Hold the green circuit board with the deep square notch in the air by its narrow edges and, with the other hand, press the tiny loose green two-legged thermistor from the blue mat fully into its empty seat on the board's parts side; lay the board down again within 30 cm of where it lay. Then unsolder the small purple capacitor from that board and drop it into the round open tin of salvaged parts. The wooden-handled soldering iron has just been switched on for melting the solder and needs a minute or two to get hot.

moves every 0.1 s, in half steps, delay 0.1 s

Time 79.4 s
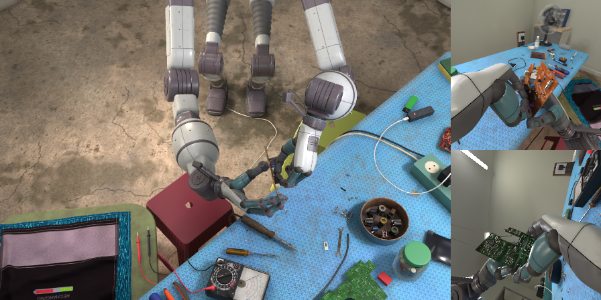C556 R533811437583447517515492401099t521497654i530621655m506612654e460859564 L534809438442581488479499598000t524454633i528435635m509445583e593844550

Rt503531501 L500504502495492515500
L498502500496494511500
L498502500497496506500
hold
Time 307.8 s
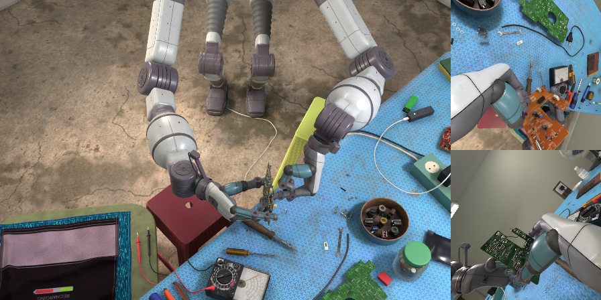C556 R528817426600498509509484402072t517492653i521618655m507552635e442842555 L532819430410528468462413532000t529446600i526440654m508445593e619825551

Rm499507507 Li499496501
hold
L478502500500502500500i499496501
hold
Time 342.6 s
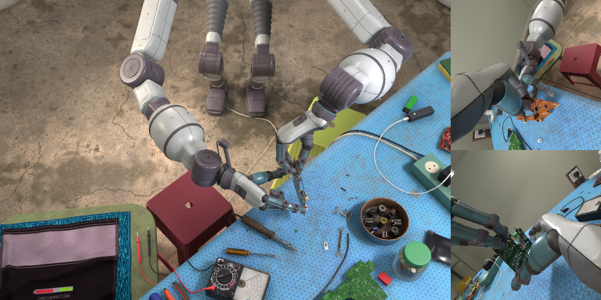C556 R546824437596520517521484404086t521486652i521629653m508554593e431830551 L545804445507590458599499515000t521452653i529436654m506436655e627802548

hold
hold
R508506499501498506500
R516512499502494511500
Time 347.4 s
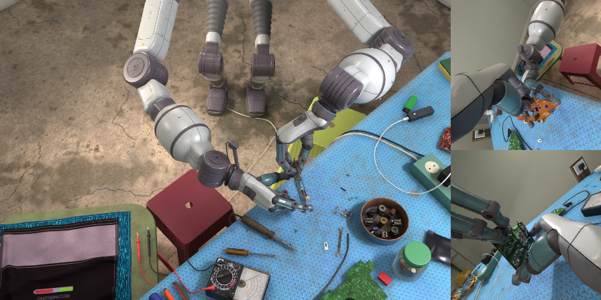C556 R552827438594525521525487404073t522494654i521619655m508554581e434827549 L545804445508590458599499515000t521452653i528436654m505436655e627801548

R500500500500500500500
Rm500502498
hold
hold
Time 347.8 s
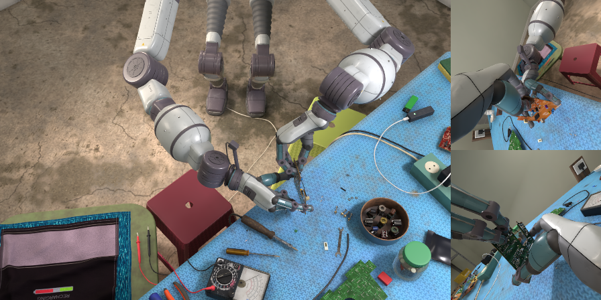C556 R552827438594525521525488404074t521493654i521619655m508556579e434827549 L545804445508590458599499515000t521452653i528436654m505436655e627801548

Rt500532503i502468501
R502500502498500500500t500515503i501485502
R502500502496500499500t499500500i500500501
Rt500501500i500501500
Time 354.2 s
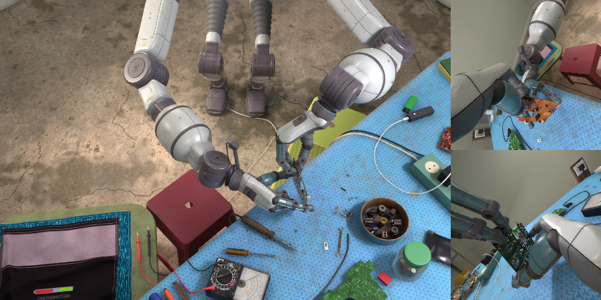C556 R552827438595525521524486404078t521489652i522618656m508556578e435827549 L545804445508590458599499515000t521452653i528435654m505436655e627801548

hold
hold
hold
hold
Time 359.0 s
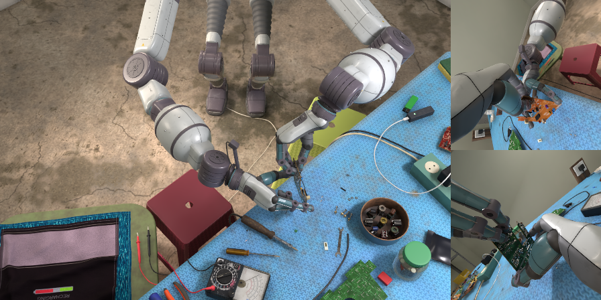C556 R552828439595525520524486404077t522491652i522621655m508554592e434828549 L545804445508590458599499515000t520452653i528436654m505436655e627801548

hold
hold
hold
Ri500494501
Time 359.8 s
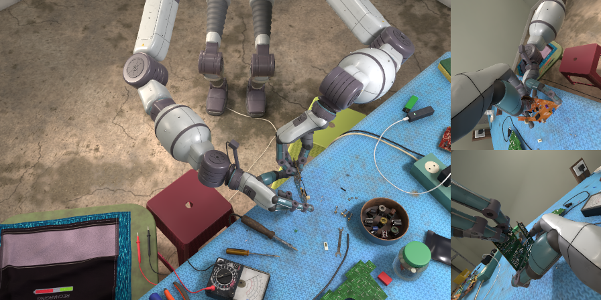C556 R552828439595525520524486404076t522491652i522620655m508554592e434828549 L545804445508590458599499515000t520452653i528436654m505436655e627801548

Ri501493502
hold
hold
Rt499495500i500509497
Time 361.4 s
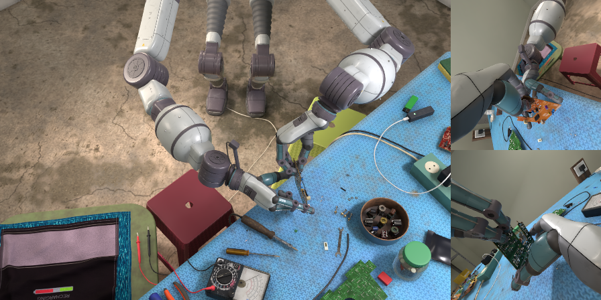C556 R553827438595525520524486404086t521486652i522629653m508554592e435828549 L545804444508590458599499515000t520452653i528436654m505435655e627801548

hold
R502500500i500503499
hold
Ri499504498
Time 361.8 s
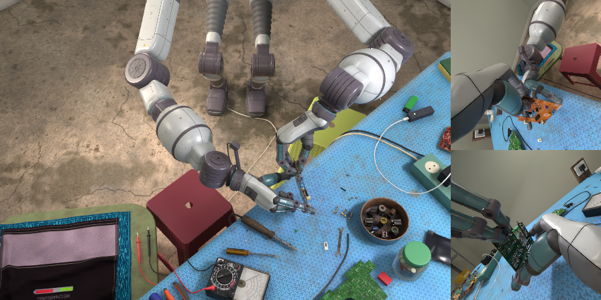C556 R553827438595525520524486404085t521486652i522628653m508554592e435828549 L545804444508590458599499515000t520452653i528436654m505435655e627801548

Ri499504498
hold
hold
R502500500499502496500
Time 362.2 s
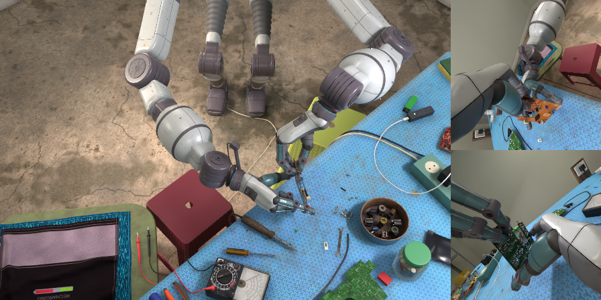C556 R553827438595525520524486404085t521486652i521628653m508554592e435828549 L545804444508590458599499515000t520452653i528436654m505435655e627801548

R504500501500506490500
R506502501500508488500i501505498
R504502501500506488500
Ri501506498
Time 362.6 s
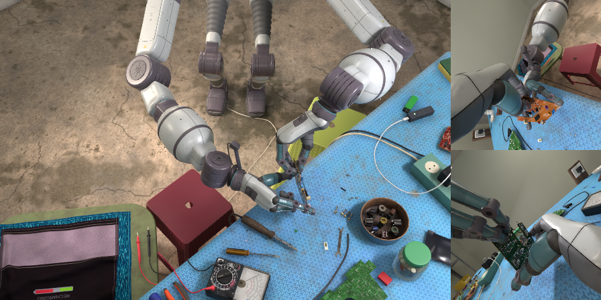C556 R554827438597518516519484403085t521486652i522628653m508554592e436833551 L545804444508590458599499515000t520452653i528436654m505435655e627801548

hold
Rt500501500i500505498
Ri499500500
Rt500502500i499497501
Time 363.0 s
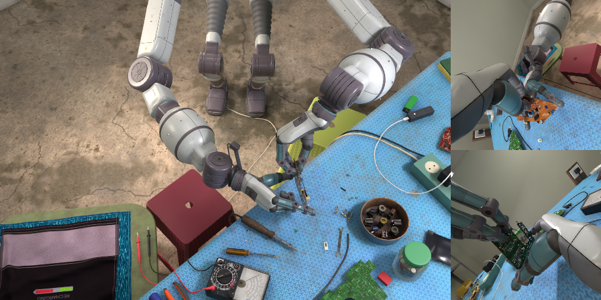C556 R554827438597517516519484403086t521486652i522631652m508554592e437834551 L545804444508590458599499515000t520452653i528436654m505435655e627801548

R500500502t500504501i499494502
Rt500507502i500495502
Rt500510501i501500500
Rt500510502i501494502
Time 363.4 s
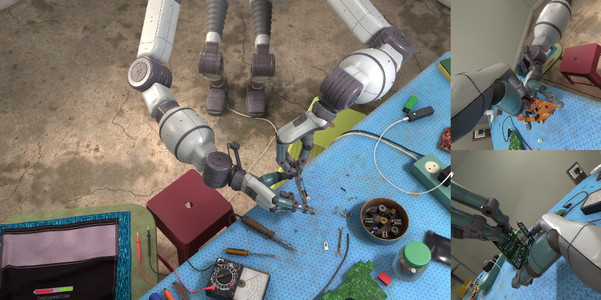C556 R554827438597517516519484403081t521490653i521627653m508554592e437834551 L545804444508590458599499515000t520452653i528436654m505435655e627802548

Rt500521503i500481504m500500497
Rt501531503i501468505m500499496
Rt501533502i501467504m500500496
Rt501535500i502466504m500500496
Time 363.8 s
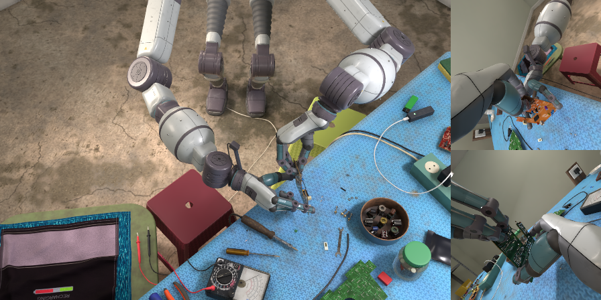C556 R554827438597517516518484403072t521496654i521623655m508554589e436834551 L546804444508590458599499515000t520452653i528435655m505436655e627801548

R502500502m500500496
Rm500500496
Rt501528500i503466503m500500496
R501498504t502523497i503477497m500500496 Lt501468486i501524489m501506497
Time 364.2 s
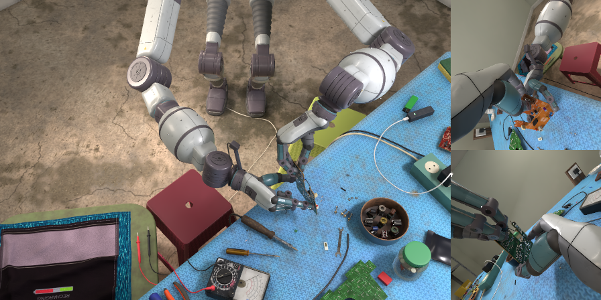C556 R554827438598517515517484403041t521517655i521602658m508554584e436834552 L546804444509590457599498516000t522454654i528433655m506438653e627801548

R504498503500498500500t503524495i503478495m500500496
R502500500t504544488i506460486m500501497 Lt498470486i501525488m500504498
Li502527487
Ri504472490m500501499 Lt496472487i502526488m500502499
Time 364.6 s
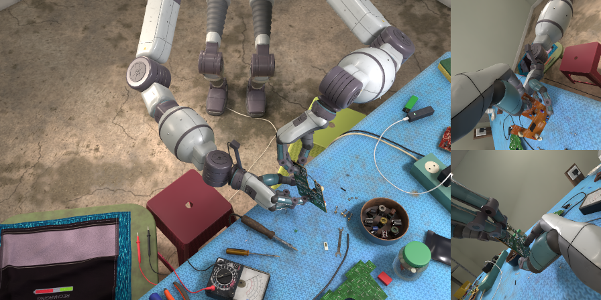C556 R554828438598516514516484403003t521543651i525576653m508555579e435835552 L546804444509590457599498517000t529451653i530430656m506442651e627801548

Rt504524491i503479492 Lt489473487i499525489m501503498
hold
R504500501t503517494i502484494 Lt487473488
R504506501t501507498i500494498 L495512503t484472488i495522491
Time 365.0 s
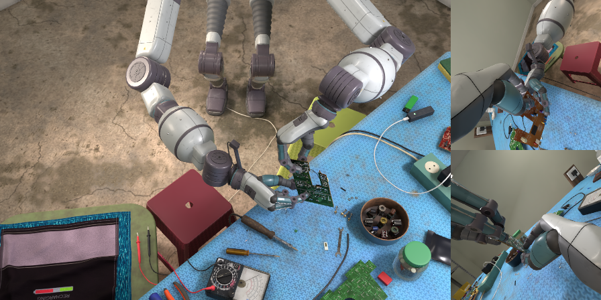C556 R554827438598516513516483403001t520544651i525575653m508556579e435835552 L546804444509590457598498517000t533452653i534430656m507445649e628801549

R504514501t501502500i500501500 L495520503
R504520501t501502499 L498524502
R504522501t501502499i500501500 L498522500t487474488i501529488
R502520500t501502499 L498520502i502530487m500502499
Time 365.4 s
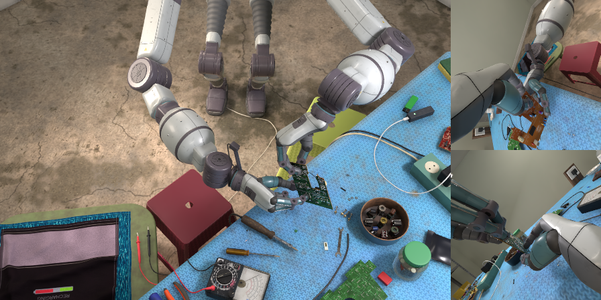C556 R554831438598516514517483403005t520541652i524577653m508556579e437837553 L546808444509590458599498516000t527450653i527429656m507444650e628804549

R504516503t501501499i500502500 L498516502
R504510503t501494500i499509501m500499504 L498510500500504502500t488474488i501527488m500503498
Rt501486500i498516501m500499508
Rt501484501i497519502m500498509 Lt487474488i499525489m500505497
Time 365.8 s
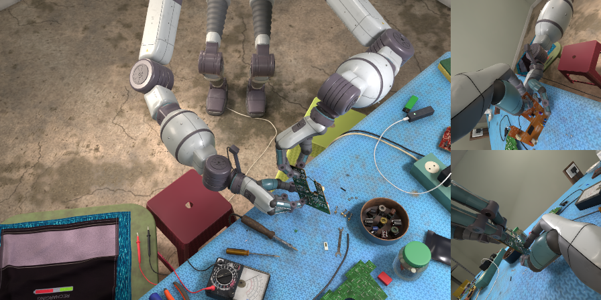C556 R553833438598516514517484403014t520534652i524581653m508555581e437839554 L546811444508590457599498516000t527451653i531432656m507441651e628805550

Rt502486500i498517501m500500508 Lt487474488i497521491m500510495
Rt501494501i499510501m500500506 Lt486474487i496518492m500512493
Rt500501500
Rt500499500i500506500 Lt488474488i498521491m503513493
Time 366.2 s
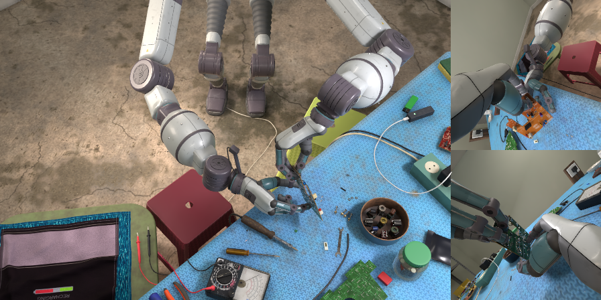C556 R554833438597517515518484403038t522520653i521601655m508554591e438838553 L545811444508590457599498515000t524451653i531433655m503438653e628805550

R498498500t499495500i500508499
R494496499t500490500i501510499
R488494498t500489500i501511499 Li496516493
R484492497t500489500i501512499e486490498
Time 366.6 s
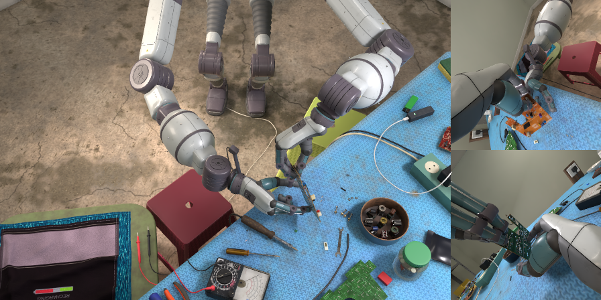C556 R553833438597517515518484403049t521514653i521611654m508554592e437838553 L545811444508590457599499515000t524453653i533435655m511437654e628805550

R478488496t500489500i501512499
R474486497t500489500i501512499 Li498518492m496513492
R472486497t500489500i500505501
R474486495t500489500i500501501 Lm497514491
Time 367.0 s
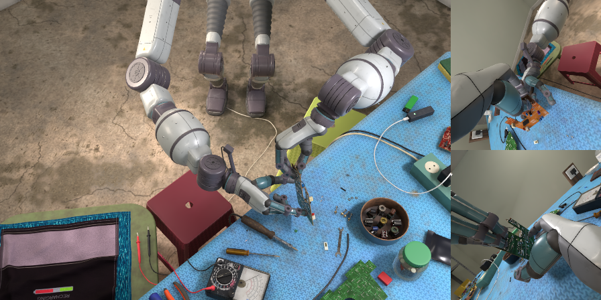C556 R547830438597517515518484403073t521498653i522629653m508554592e433836553 L545811444507590457599499515000t521453653i531436655m508437654e628805550

R484490497t500489499i500501500 Li498516493m499515490
Rt500492499
hold
Lt494473488i498515493m502516490
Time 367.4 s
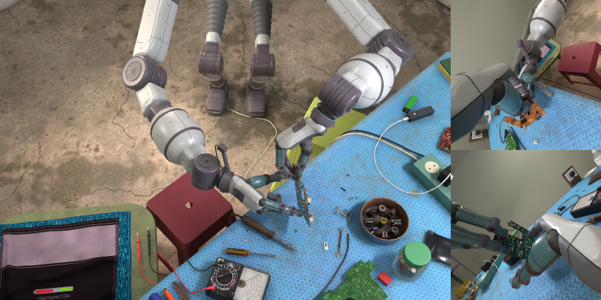C556 R545829437597517515518484403085t521486652i522629653m508554592e432835553 L545811444507590457599499515000t519453653i531436655m505437653e628805550

hold
hold
hold
hold
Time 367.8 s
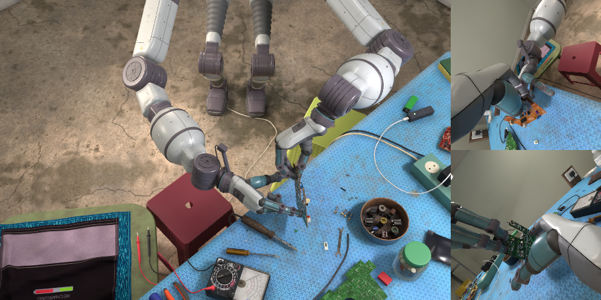C556 R545829437597517515518484403085t521486652i522629653m508554592e432835553 L545811444507590457599499515000t519453653i531437654m508437653e628805550

hold
Lt496472488i498513494m500517489
hold
hold
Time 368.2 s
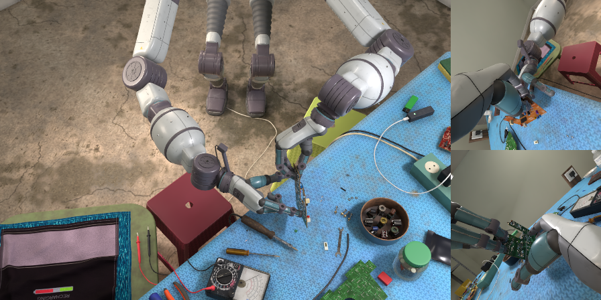C556 R545829437597517515518484403085t521486652i522629653m508554592e432835553 L545811444507590457599499515000t519453653i531436654m506438653e628805550

hold
hold
Li499515494m503518489
hold
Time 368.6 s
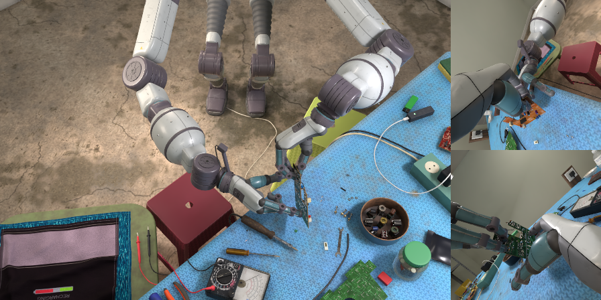C556 R545829437597517515518484403085t521486652i522629653m508554592e432835553 L545811444507590457599499515000t519453653i531436654m505438653e628805550

hold
hold
Lt497472489i498514494m503518488
hold
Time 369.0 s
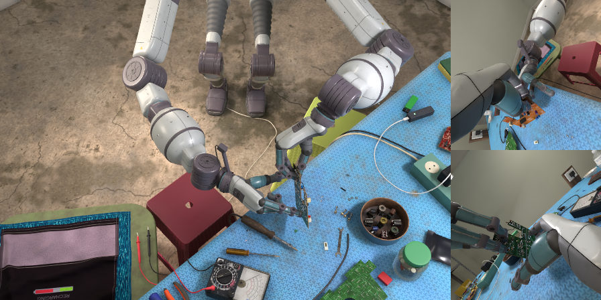C556 R545829437597517515518484403085t521486652i522629653m508554592e432835553 L545811444507590457599499515000t519454653i531436655m505438652e628805550

hold
hold
Lt498472488m502519487
hold
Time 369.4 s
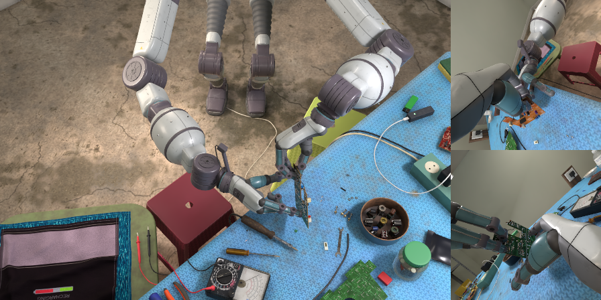C556 R545829437597517515518484403085t521486652i522629653m508554592e432835553 L545811444507590457599499515000t519454653i531436655m505438652e628805550

hold
hold
hold
hold
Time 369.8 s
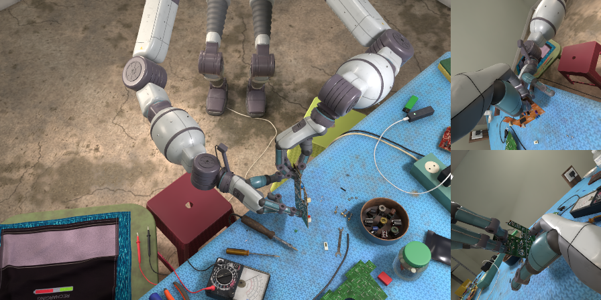C556 R545829437597517515518484403085t521486652i522629653m508554592e432835553 L545811444507590457599499515000t519454653i531436655m507438652e628805550

Lt499473489m501518487
hold
hold
hold
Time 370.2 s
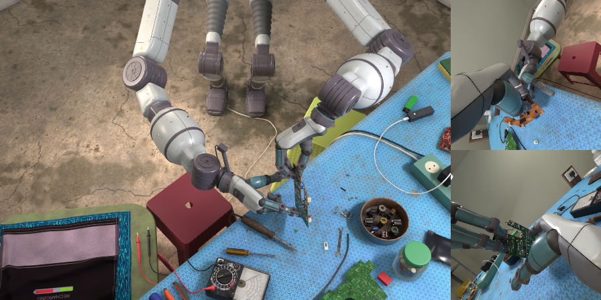C556 R545829437597517515518484403085t521486652i522629653m508554592e432835553 L545811444507590457599499515000t520454653i531436655m506439652e628805550

hold
hold
hold
hold
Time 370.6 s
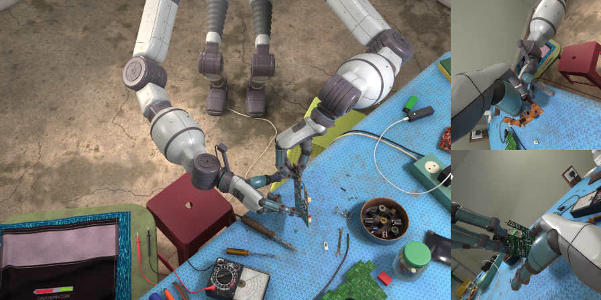C556 R545829437597517515518484403085t521486652i522629653m508554592e432835553 L545811444507590457599499515000t520454653i531436655m506439652e628805550

hold
hold
hold
Lt500473489i498513494m502518488
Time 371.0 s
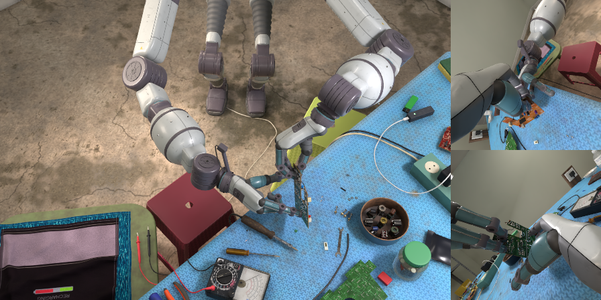C556 R545829437597517515518484403085t521486652i522629653m508554592e432835553 L545811444507590457599499515000t520454653i531436655m506439652e628805550

hold
hold
hold
hold
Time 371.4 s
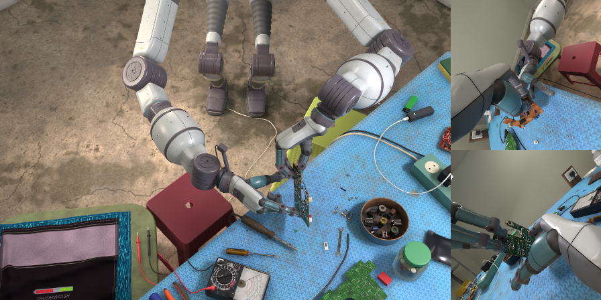C556 R545829437597517515518484403085t521486652i522629653m508554592e432835553 L545811444507590457599499515000t520453653i530435654m506439652e628805550

hold
hold
hold
hold
